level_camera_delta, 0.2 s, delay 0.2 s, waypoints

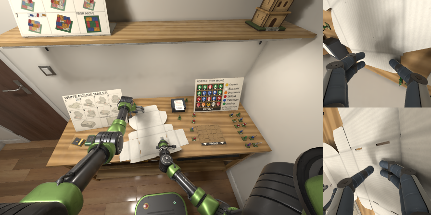R 4 870 379, -5 85 53, 9 53 -84, 12, tips 0 -16 146, 12 14 146, -12 13 146. L -188 817 647, 49 80 34, -87 47 14, 55, tips 0 37 146, 12 -35 147, -12 -35 147. Base. Head -5 50. Camera 894, 0 76 64, 100 0 0

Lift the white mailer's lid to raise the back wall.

R500507498499500500518t500500500i500517504m500519504 L508517488510500502501t500499500i500501500m500500500 B500500500
